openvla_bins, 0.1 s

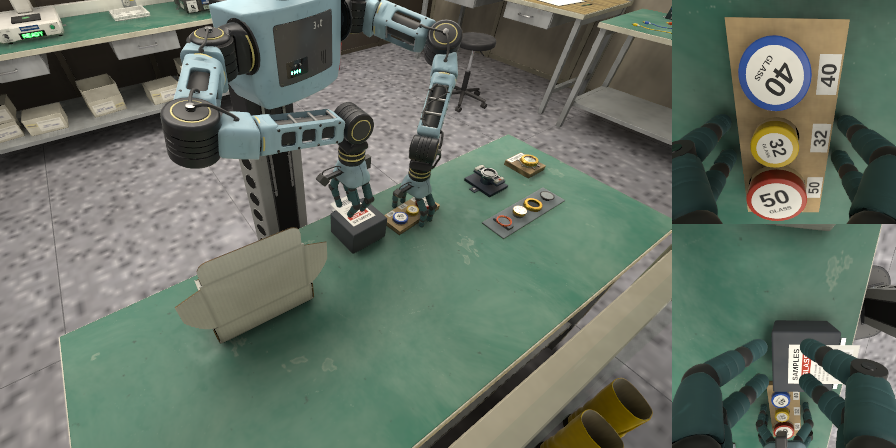R 36 -48 876, 1 71 70, -59 -56 58, 28, tips 18 -22 131, 19 22 131, -19 22 131, -19 -23 131. L 233 -40 1086, 1 71 71, -64 -54 55, 92, tips 19 54 131, 19 -54 131, -19 -54 132, -19 54 131. Base. Camera 752, -1 -71 -70

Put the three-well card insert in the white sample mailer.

128 128 128 128 128 128 63 128 128 128 128 128 128 128 128 128 128 128 128 128 128 128 128 128 128 198 128 124 128 128 132 128 128 132 128 128 125 128 128 128 128
